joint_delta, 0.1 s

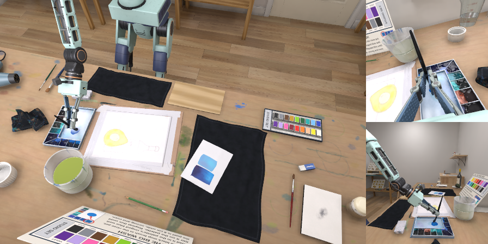R joints 19 53 20 102 -3 -23 -18, 740 -4 73, 78 10 -61, 12 -99 -1, 8. Torso joints 326. Base. Camera 1142 615 936, -52 -17 -84, -28 96 -2

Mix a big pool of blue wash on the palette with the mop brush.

R501501501499498502500492 B500500500
